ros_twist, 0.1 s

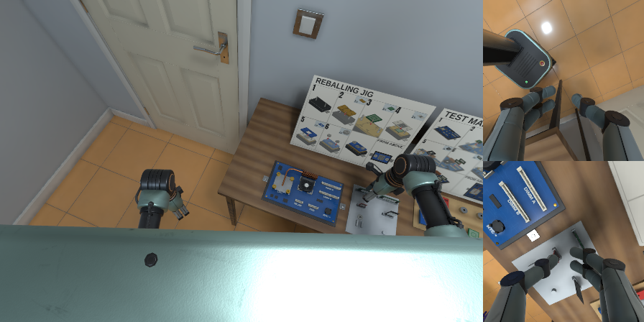R 375 -456 83, 0 1 -100, 67 -74 -1, 17, tips 0 -17 145, 12 18 146, -12 17 146. L 307 230 82, -3 3 -100, 77 64 -1, 24, tips 0 21 145, 12 -20 147, -12 -20 146. Base. Camera 114 0 872, 43 1 -90, 3 -100 0

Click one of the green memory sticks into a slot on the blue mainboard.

right_twist: {linear: {x: 0.073, y: -0.072, z: -0.047}, angular: {x: -0.01, y: 0.03, z: 1.22}}
right_gripper: {position: 0.011}
right_thumb: {thumb_x: 0.000, thumb_y: 0.036, thumb_z: -0.015}
right_index: {index_x: 0.000, index_y: -0.038, index_z: -0.015}
right_middle: {middle_x: 0.000, middle_y: -0.035, middle_z: -0.011}
left_twist: {linear: {x: 0.000, y: 0.000, z: 0.000}, angular: {x: 0.00, y: 0.00, z: 0.00}}
left_gripper: {position: 0.024}
left_thumb: {thumb_x: 0.000, thumb_y: 0.000, thumb_z: 0.000}
left_index: {index_x: 0.000, index_y: 0.000, index_z: 0.000}
left_middle: {middle_x: 0.000, middle_y: 0.000, middle_z: 0.000}
cmd_vel: {linear: {x: 0.000, y: 0.000}, angular: {z: 0.00}}
